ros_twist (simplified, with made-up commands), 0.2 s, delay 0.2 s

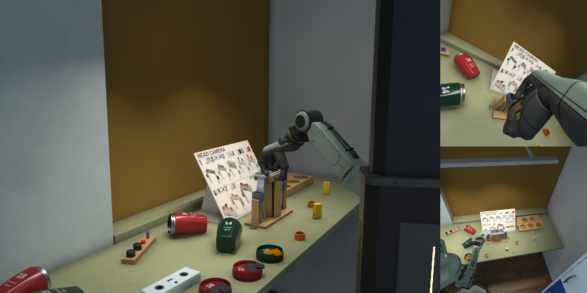R 428 355 984, 9 8 -99, 69 71 12, 18, tips 22 30 129, 23 81 131, 8 53 89, -13 49 80. Base. Camera -1029 255 1327, 97 19 -16, 19 -98 -1

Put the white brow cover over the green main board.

twist: {linear: {x: -0.002, y: 0.002, z: -0.001}, angular: {x: 0.00, y: 0.00, z: 0.00}}
gripper: {position: 0.018}
thumb: {thumb_x: 0.000, thumb_y: 0.000, thumb_z: 0.000}
index: {index_x: 0.000, index_y: 0.000, index_z: 0.000}
middle: {middle_x: 0.000, middle_y: 0.000, middle_z: 0.000}
ring: {ring_x: 0.000, ring_y: 0.000, ring_z: 0.000}
cmd_vel: {linear: {x: 0.003, y: 0.000}, angular: {z: 0.52}}
